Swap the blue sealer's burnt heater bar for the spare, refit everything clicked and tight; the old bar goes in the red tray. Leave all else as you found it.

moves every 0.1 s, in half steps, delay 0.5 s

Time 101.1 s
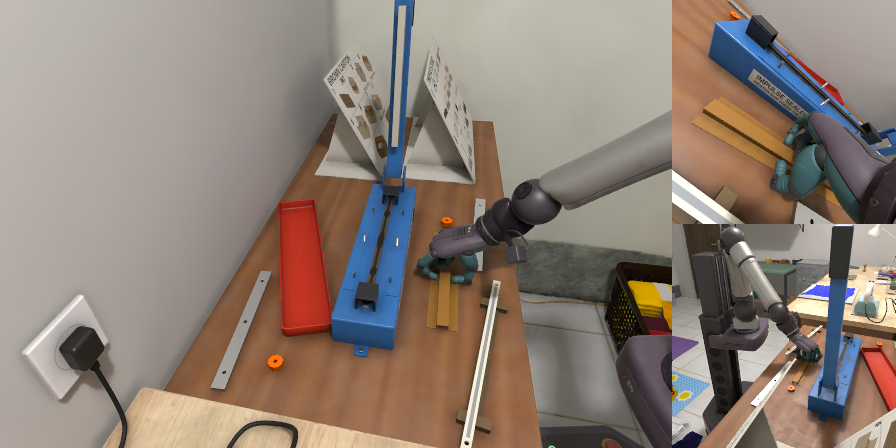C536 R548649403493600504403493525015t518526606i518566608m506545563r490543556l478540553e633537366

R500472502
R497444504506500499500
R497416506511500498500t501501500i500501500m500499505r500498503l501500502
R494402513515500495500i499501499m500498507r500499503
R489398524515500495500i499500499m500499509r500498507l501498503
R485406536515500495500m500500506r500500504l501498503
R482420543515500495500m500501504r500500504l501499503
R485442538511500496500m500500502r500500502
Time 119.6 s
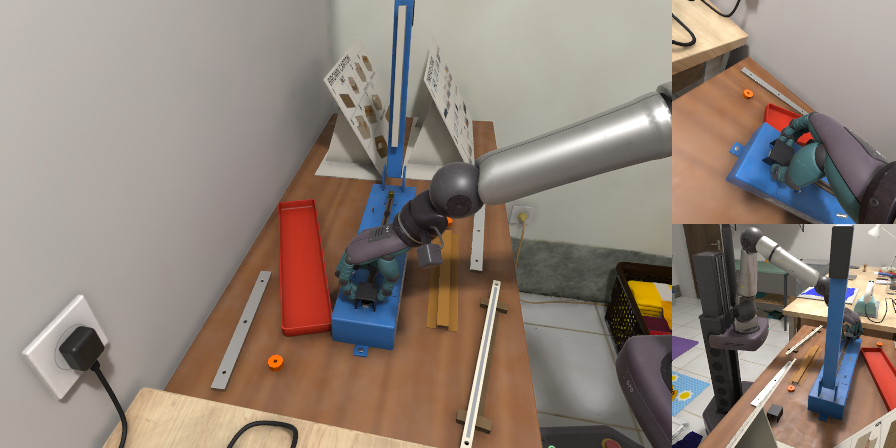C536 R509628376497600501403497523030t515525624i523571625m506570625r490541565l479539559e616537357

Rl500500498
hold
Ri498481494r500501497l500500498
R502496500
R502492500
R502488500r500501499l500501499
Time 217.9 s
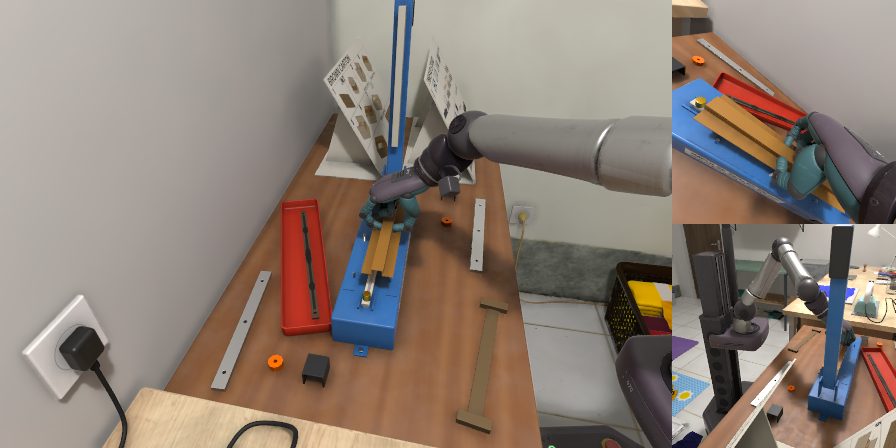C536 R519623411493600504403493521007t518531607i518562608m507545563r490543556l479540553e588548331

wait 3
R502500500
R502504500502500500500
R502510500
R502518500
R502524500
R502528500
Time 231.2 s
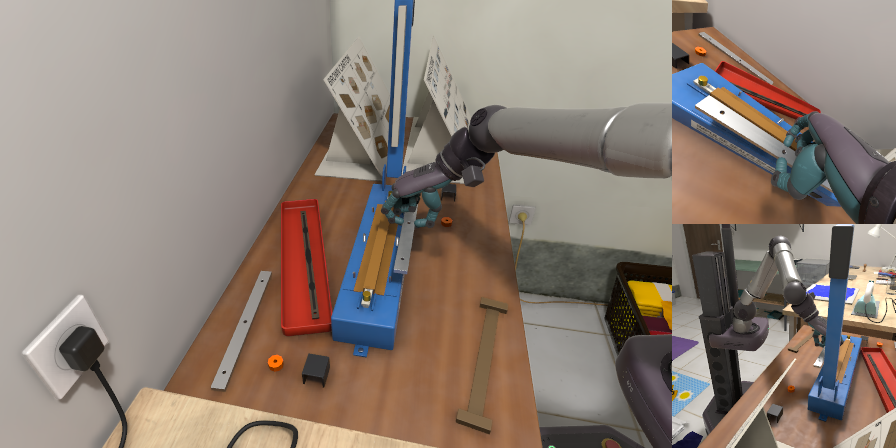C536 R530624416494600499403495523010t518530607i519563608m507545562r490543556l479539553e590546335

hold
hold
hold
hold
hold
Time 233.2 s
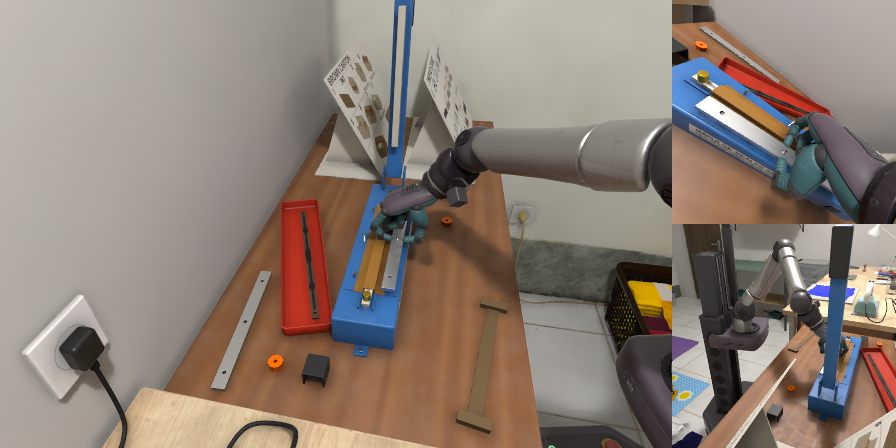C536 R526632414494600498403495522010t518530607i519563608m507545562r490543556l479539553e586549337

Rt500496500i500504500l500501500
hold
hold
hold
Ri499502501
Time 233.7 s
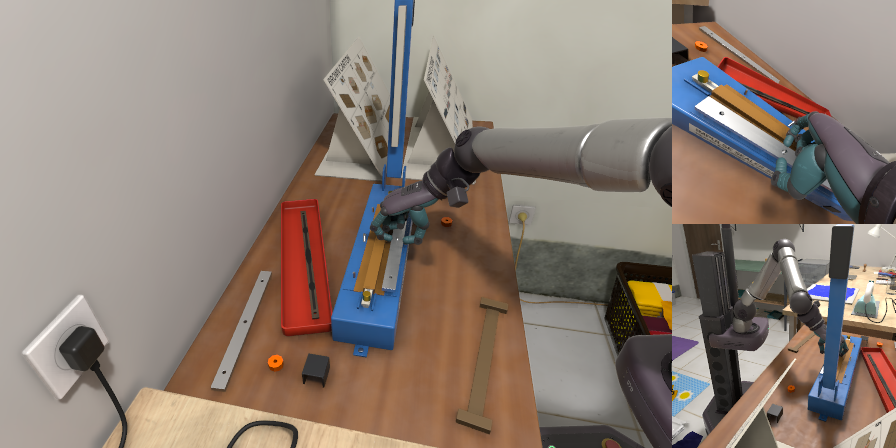C536 R526632414494600498403495522010t518529607i519563608m507545562r490543556l479539553e586549337

hold
Ri499503501
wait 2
R494482497t500499500i500504501
R484464489
R453456471502498502500e501502474
R424464451502496500500t499500500i499500500m500499505r500498504l501499502e488512465
R396478436502496500500m500498507r500499503l501498503e474524463
R383490430502496500500i499499500m500499508r500498507l501500505e466532463
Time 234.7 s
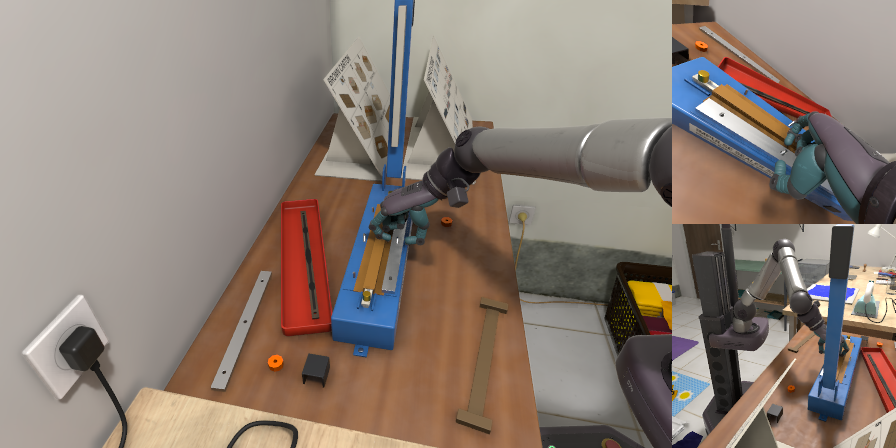C536 R526632414494600498403495522015t518526607i518566607m507545562r490543556l478540553e586549337

R379498429502494502500i500499500m500500506r500499504e459538466
R379504429502494502500m500500505l500501503e454542471
R379510431502494502500r500500502e452548475
R377514430502496502500r500500502e449554478
R378520435502496502500l500500501e446560486
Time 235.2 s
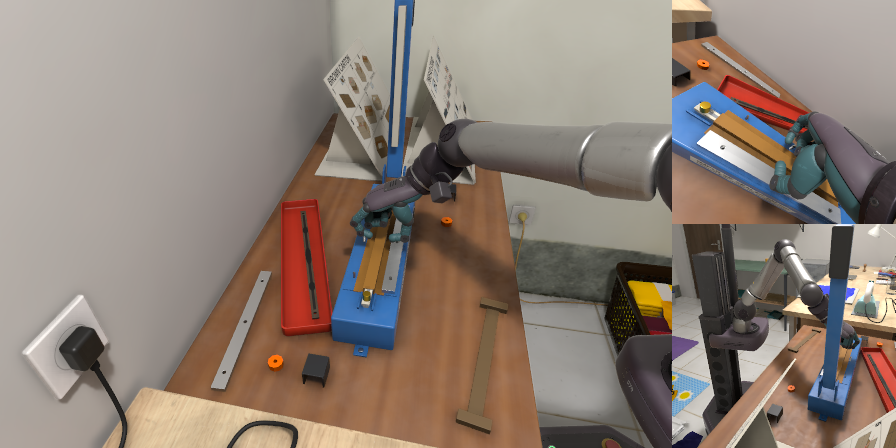C536 R515626407494600498402495521017t517525607i517569608m507544566r490541558l479539555e585550332

R377526439502496502500r500500502e443566491
R380536443502496502500r500500502e441574499
R383544450502496502500e440578507
R395552460502496502500e444578516
R410554471502496502500e449574521
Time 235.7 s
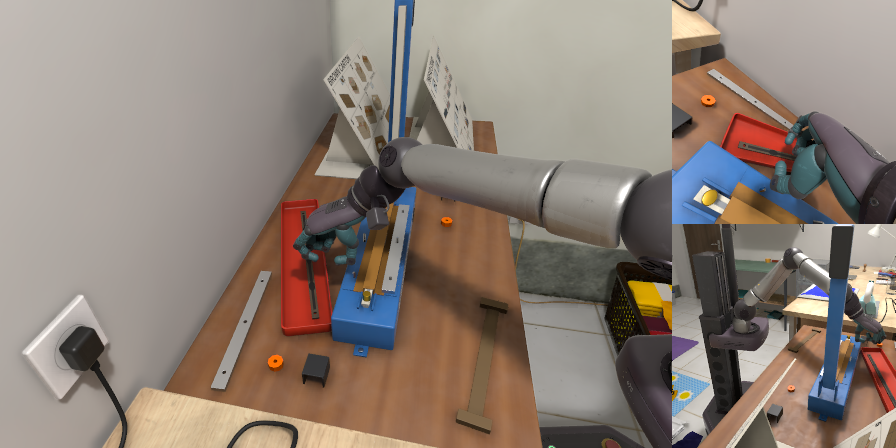C536 R489627393494600500402494517016t517525607i517569608m507543574r490540563l479539559e576559326

R433556486e461564521
R456550494e470550517
R478534500
R492518501
hold
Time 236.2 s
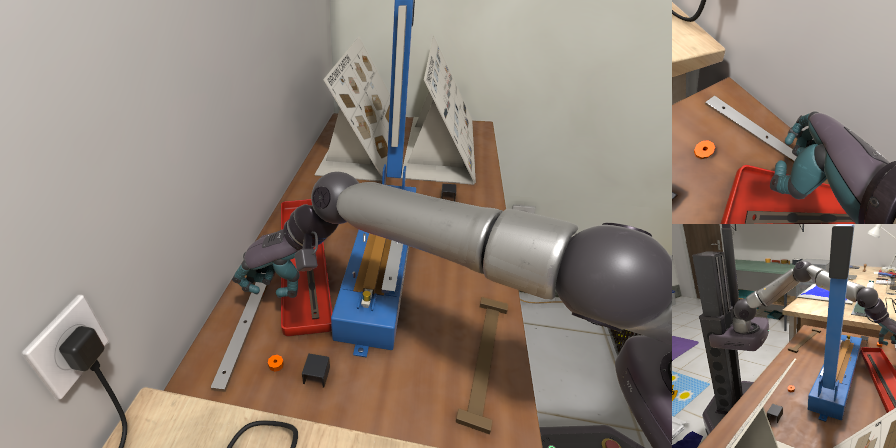C536 R464635382493600501401493514016t517525607i517569608m507543574r490540566l478539560e564574326

hold
hold
hold
hold
hold
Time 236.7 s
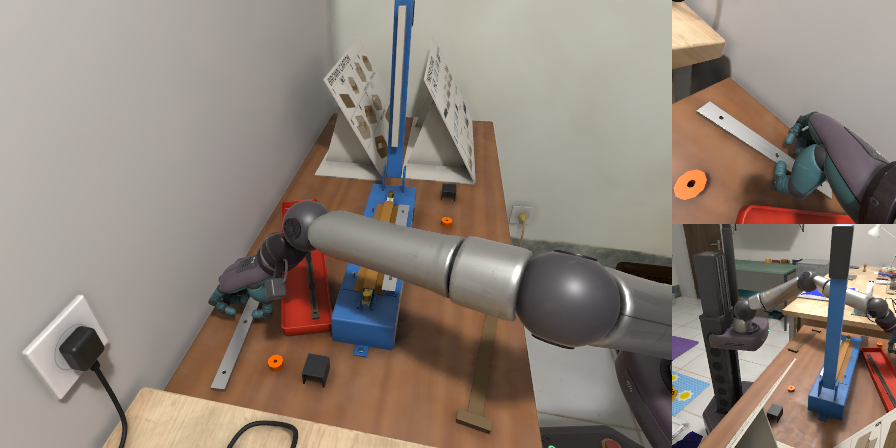C536 R454644380493600501401493513016t517525607i517569608m507543574r490540566l478539560e558584329

R502496502
hold
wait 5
R502508500500502500500
R502518500500504500500
R502526500
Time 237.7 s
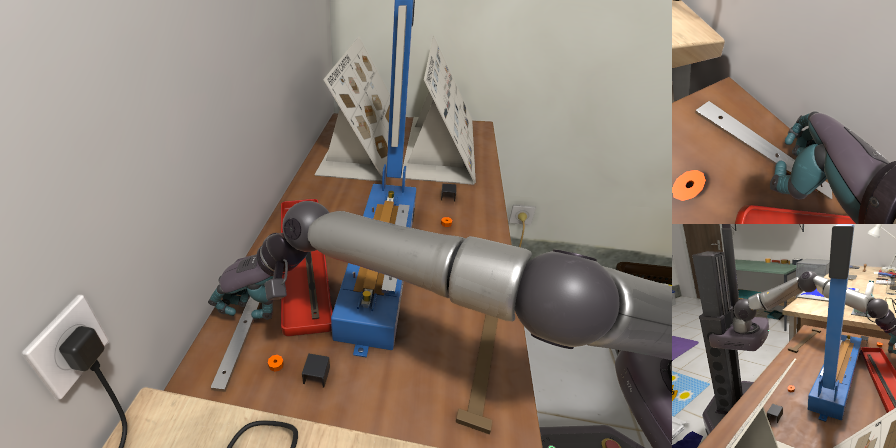C536 R454644380492600501401492513016t517525607i517569608m507543574r490540566l478539560e558584329

R502526500500504502500
R502522500
R502514500
R502506500500500500500
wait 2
Rt501505500i501495500
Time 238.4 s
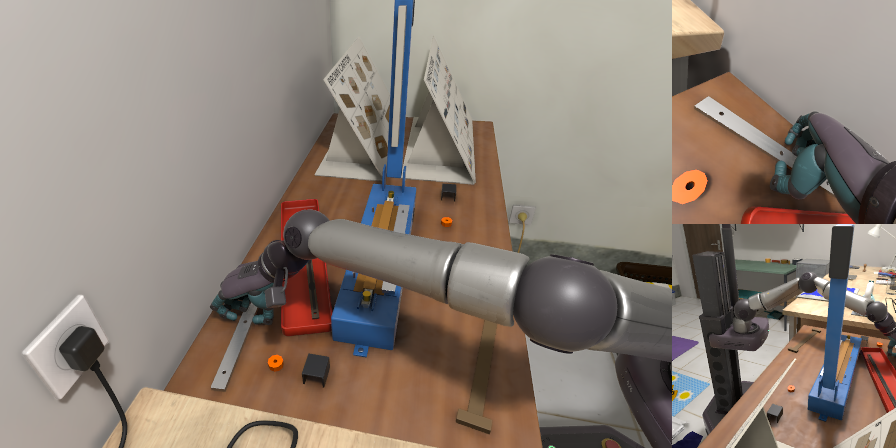C536 R454648380492600501401492515016t517525607i517569608m507543574r490540566l478539560e558585329

hold
Ri500495500
Ri499500500
Rt500499500i500497499
Rt500504498i501493497m500500498r500500498l501500498
Rt500508497i502489495m500500497r500500497
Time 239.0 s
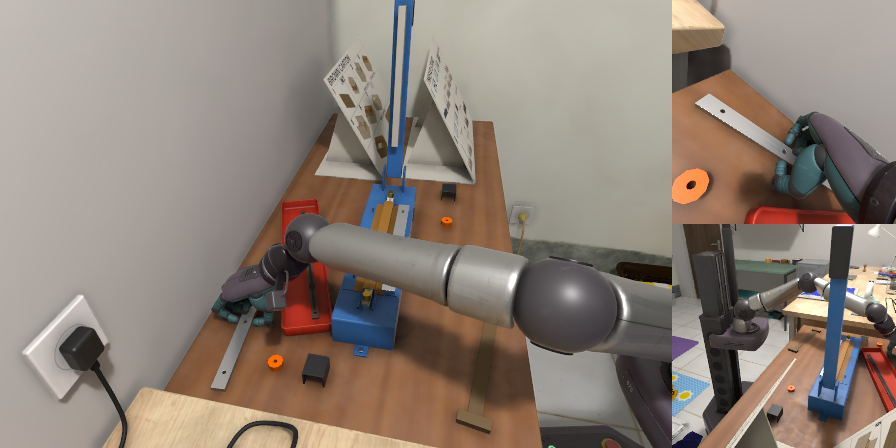C536 R454649380492600501401492515013t517527606i518566608m507543574r490540566l478539560e557585328

Rt501509496m500500497l501500497
Rt501511496i502489495m500500497r500500497l501500497
Rm500500497r500500497
Rm500500497l500500498
Rm500500497r500500497l500500498
hold
Rm500500497r500501497l500501498
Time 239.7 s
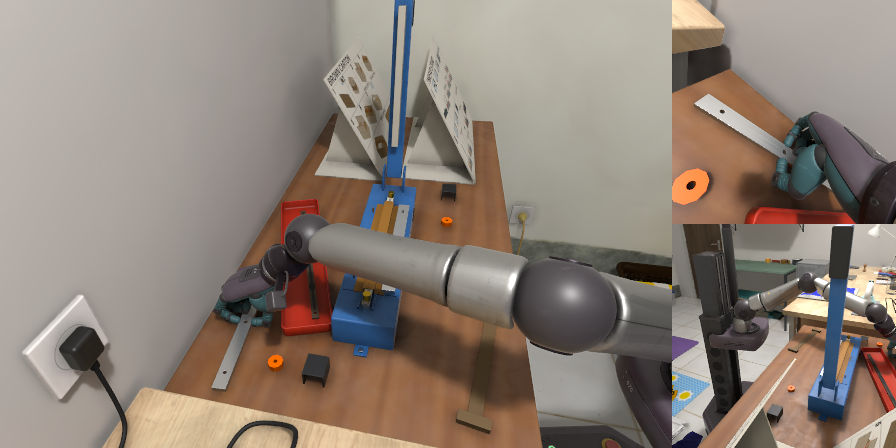C536 R454649380492600501401492515009t517529606i518563608m507543571r490540563l479539558e557585328

hold
R502498500
R502494500m500501498r499501498l500501498
R502488500
R502482500
R502470500
R502464500r500502499l500501500
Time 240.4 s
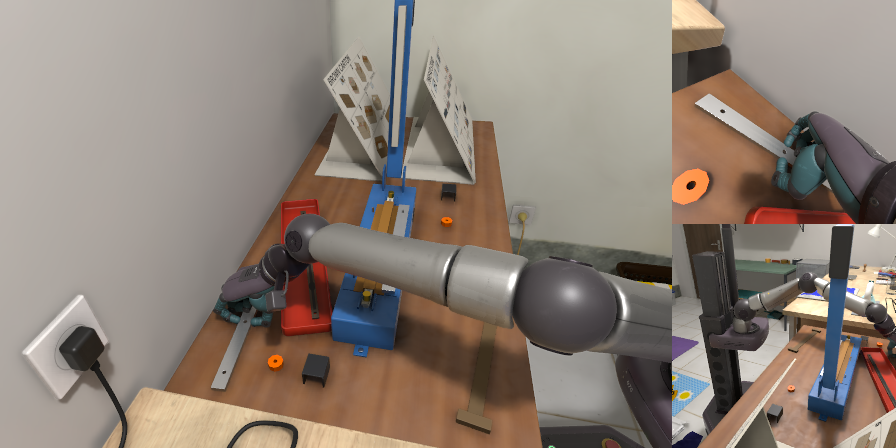C536 R454649380492600501401492515009t517530606i518564608m507544565r491541558l479540553e557585328

R502470500
hold
hold
hold
hold
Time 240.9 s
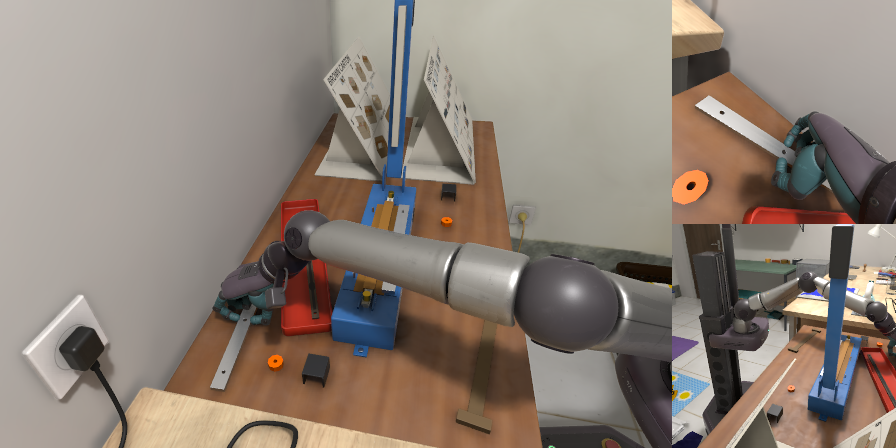C536 R454647380492600501401492515009t518530607i518563608m507545563r490542556l478541551e558584328

Rl501499501
hold
hold
Rl501499501
hold
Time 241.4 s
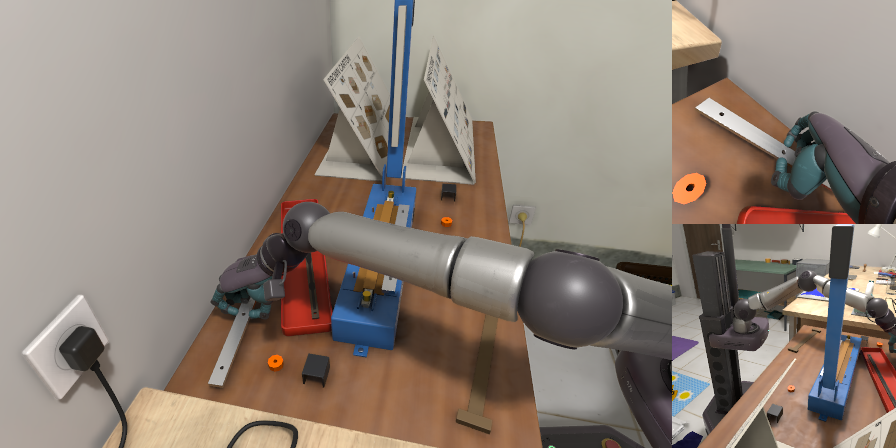C536 R454644380492600501401492515009t518530607i518563608m507545563r490543555l478542551e558583329

Rl501499501
hold
hold
hold
R512480500
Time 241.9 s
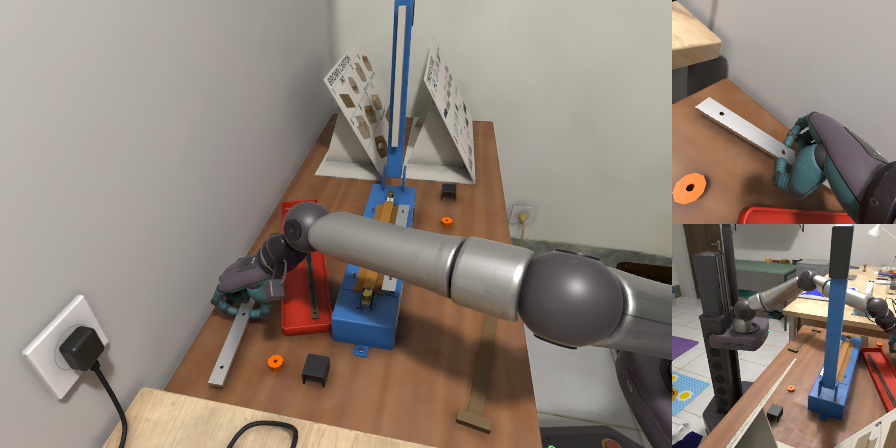C536 R454644380492600501401492515009t518530607i518563608m507545563r490543556l479541552e558583329

R524460502498500500500
R547438511498502500500e525458486
R567428523496502499500e533446486
R586428538496504499500
R596434550
R602446562496504497500
R605456570
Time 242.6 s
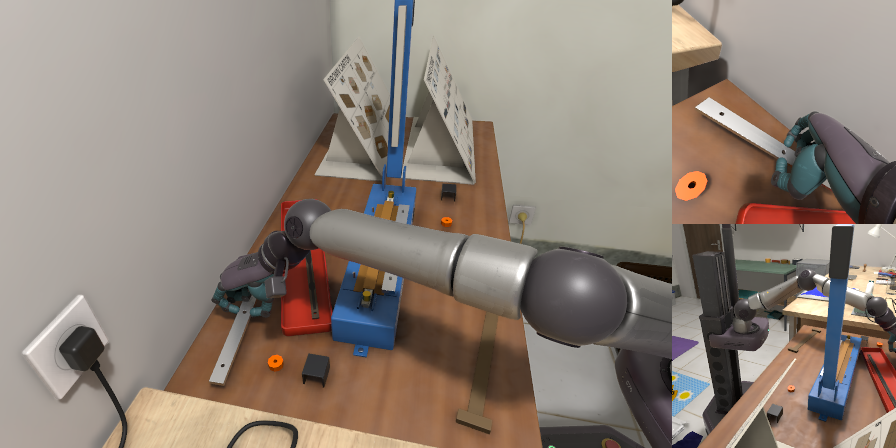C536 R456641380492600501401492515009t518530607i518563608m507545563r490543556l479540552e559581328

R606466577496504497500e538452525
R605474578e533458529
R603480580494504499500e529466532
R601486582
R597494581496504499500
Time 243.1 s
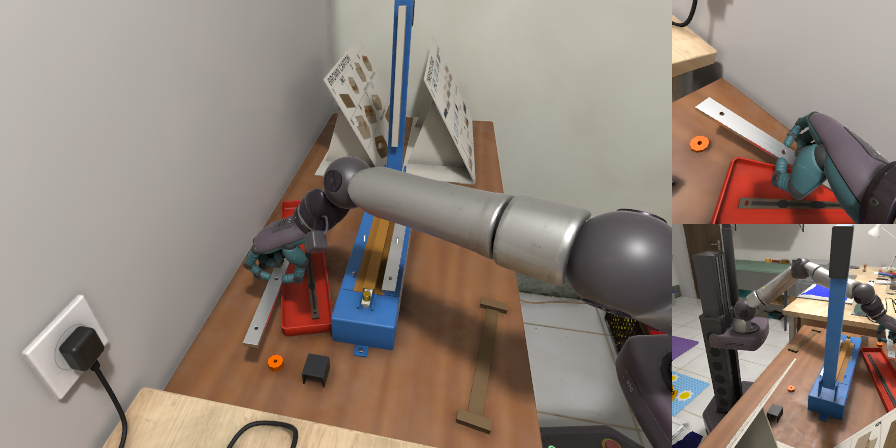C536 R472628387492600499402493517009t518529607i518563608m507545563r490543556l479540552e568568327

R590500576496502497500
R579508567
R565514557
R546522539e496502522
R527526521
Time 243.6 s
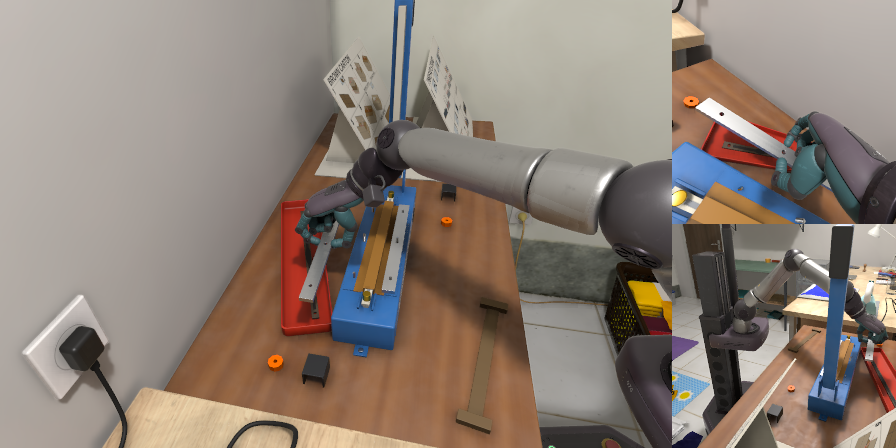C536 R493623403493600496402494520009t518529607i518563608m507545563r490543556l479540552e576558333

R513522508500502500500
R506512503
hold
hold
hold
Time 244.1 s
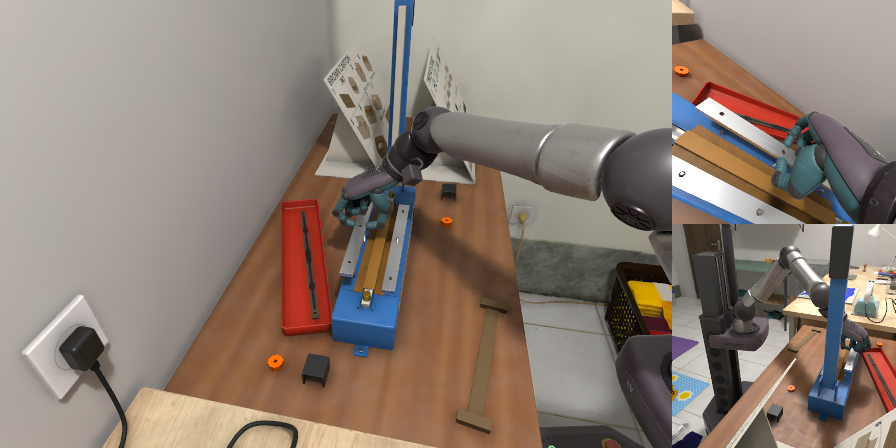C536 R509625417494600495402495521009t518529607i518563608m507545563r490543556l479540552e578555340

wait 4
R500502500498498502500
R500504500
R500510500
R502510500
R504512501
R504512501
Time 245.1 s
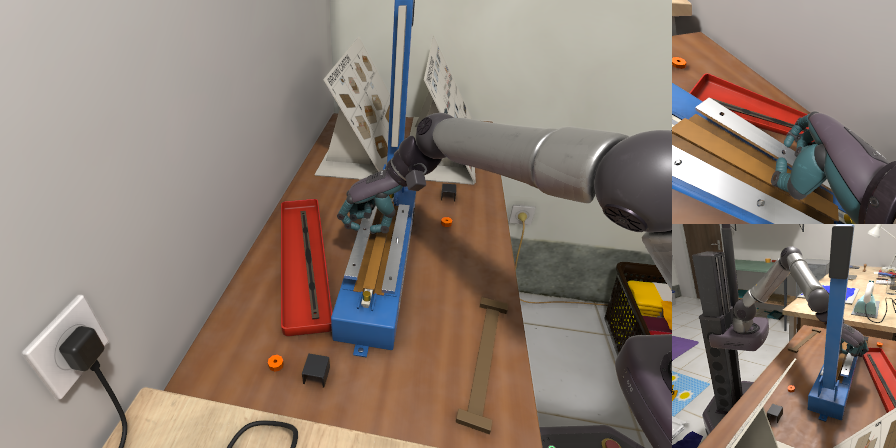C536 R510628418494600495403495522009t518529607i518563608m507545563r490543556l479540552e577556341

R502514500
R502512498
hold
R502498500l500498502
Rt500508496
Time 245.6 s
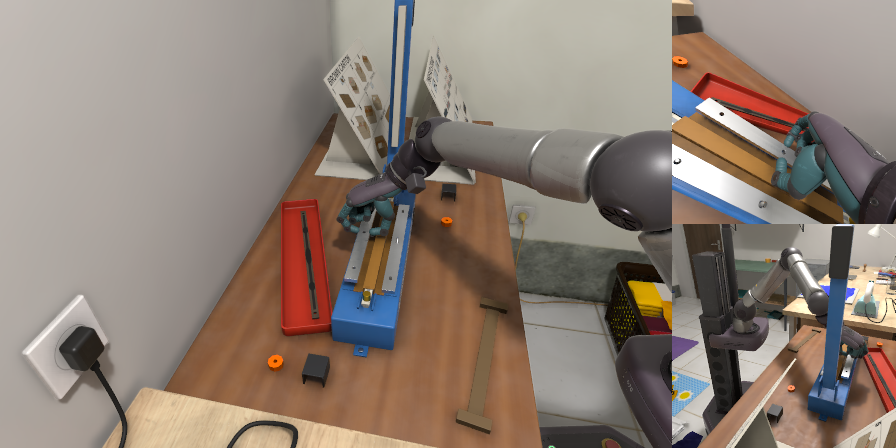C536 R510630418494600494402495521009t518529607i518563608m507545563r490543556l479540552e577556342

hold
hold
hold
hold
R502498498t500507497i502491496
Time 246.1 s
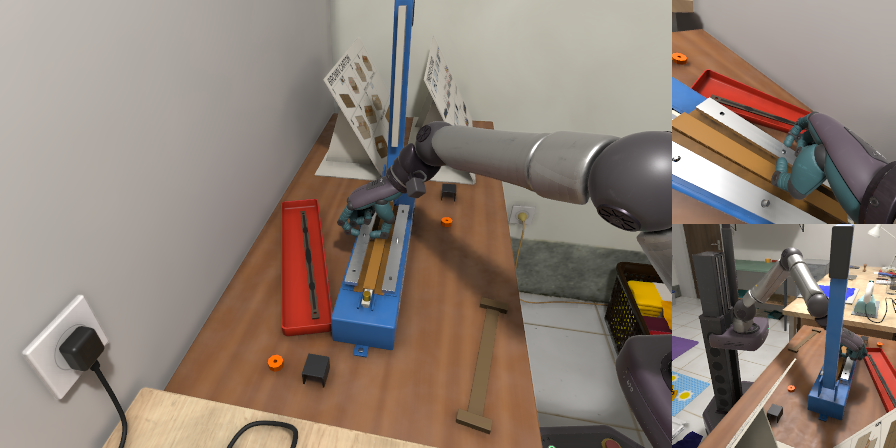C536 R510632418494600494402495521009t518530607i518563608m507545563r490543556l479540553e577557342

Rt500503499i501496499
Rt500499500i500501500
Rt500497501i499503500
Rt500496501i499504500
Rt500497500i499504500m500499502r500499502l500500501
hold
Rm500500502
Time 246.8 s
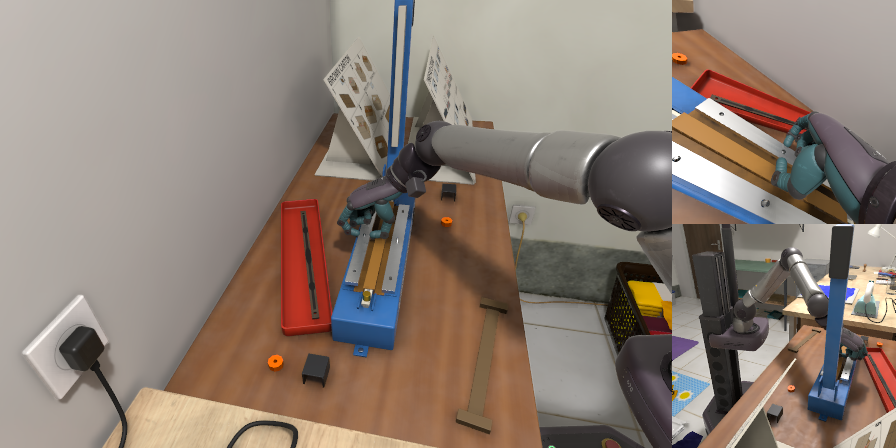C536 R510631418494600494402495521009t518530607i518563608m507545563r490544555l478538554e577557342

Rt500498500
hold
Rt499498500
hold
hold
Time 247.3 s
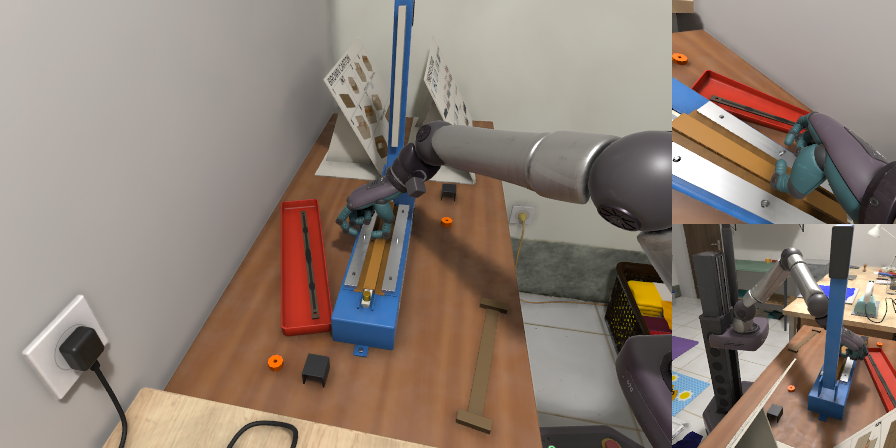C536 R510631418494600494402495521014t518527606i517568608m507544565r490543557l478538555e577557342

R498480491
R492464478
R473456448502500498500t500500501m500499502r500499502l501500501
R454464418t500501500m500499505l501500502
R438476395504502499500m500500506r500497504e508500426
R432484386504502499500m499500506r500497504e504508421
R430492383l501500501e500514425
R431494390502500498500r500500502e496518432
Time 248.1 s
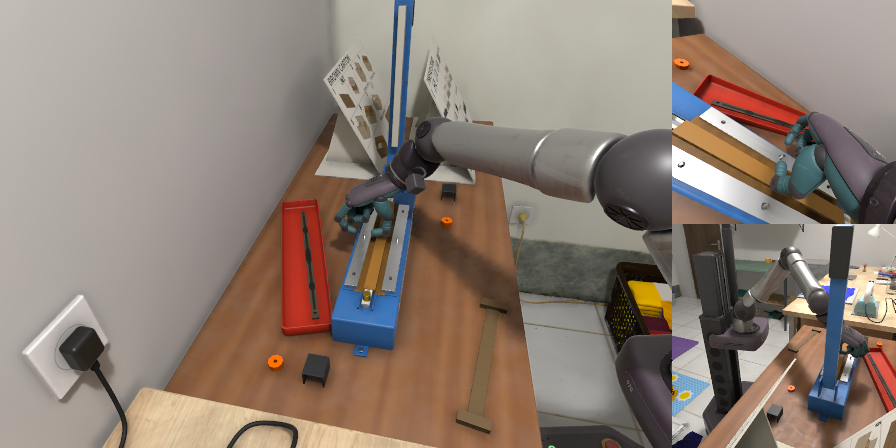C536 R509628416494600494402495521016t517525606i517568608m507544565r490542557l478538555e578556341

R437498401502500498500m500500501r500500502l500501501e495520440
R446500417e495520450
R467500445502500500500r500500502l500501501
R485498473
Rm500500501r500501501l500500501
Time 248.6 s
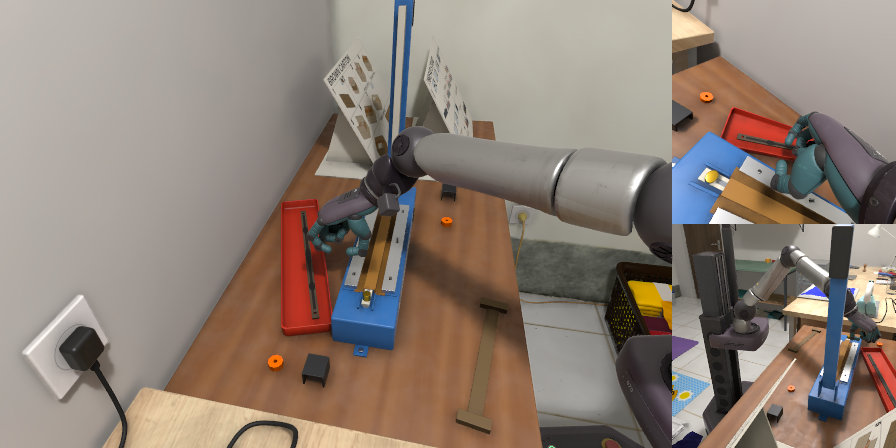C536 R496624394495600496402496522015t517526606i517568608m506543573r490539563l479538557e580556327

Rr500501501
hold
hold
Rt500500502i500501502
Rt501494509i499508510m500501511
